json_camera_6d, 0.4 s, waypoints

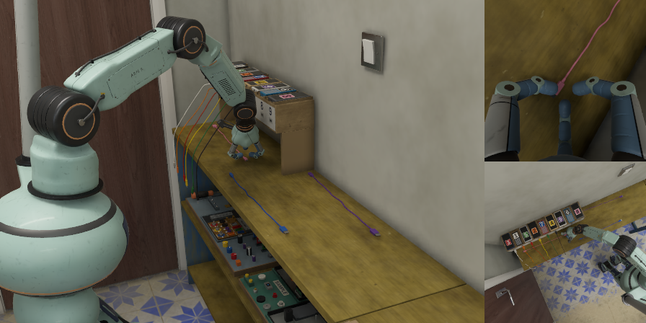R 12 -27 1883, 2 59 81, 83 -46 31, 24, tips 0 -20 133, 17 10 133, -18 10 133. Base. Camera 1460, -5 -93 -37
{"arm": {"position": [0.012, -0.027, 1.883], "rotation": [-0.553, -0.667, 0.500, 0.833, -0.459, 0.308], "gripper": 0.024, "thumb": [0.000, -0.020, 0.133], "index": [0.017, 0.010, 0.133], "middle": [-0.018, 0.010, 0.133]}, "base": [0.000, 0.000, 0.000]}

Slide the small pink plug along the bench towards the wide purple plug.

{"arm": {"position": [0.011, -0.015, 1.896], "rotation": [-0.550, -0.664, 0.507, 0.835, -0.463, 0.298], "gripper": 0.024, "thumb": [0.000, -0.020, 0.133], "index": [0.017, 0.010, 0.133], "middle": [-0.018, 0.010, 0.133]}, "base": [0.000, 0.000, 0.000]}
